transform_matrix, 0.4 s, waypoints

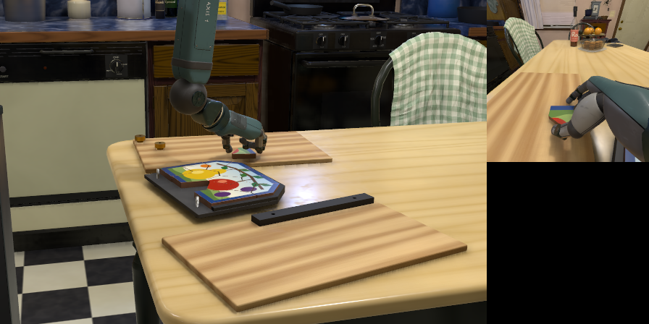R 427 342 776, 2 64 -77, 100 -3 0, 35, tips 15 12 125, 15 81 125, 6 44 74. Base. Camera 409 -1138 1198, 1 96 -29, 100 0 2
matrix: 0.022 1.000 0.019 0.427 0.765 -0.029 0.643 0.342 0.643 0.000 -0.766 0.776; gripper: 0.035; thumb: 0.015 0.012 0.125; index: 0.015 0.081 0.125; middle: 0.006 0.044 0.074
base: 0.000 0.000 0.000

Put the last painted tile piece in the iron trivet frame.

matrix: 0.023 1.000 0.021 0.427 0.767 -0.031 0.641 0.341 0.642 0.002 -0.767 0.770; gripper: 0.030; thumb: 0.015 0.016 0.125; index: 0.015 0.077 0.125
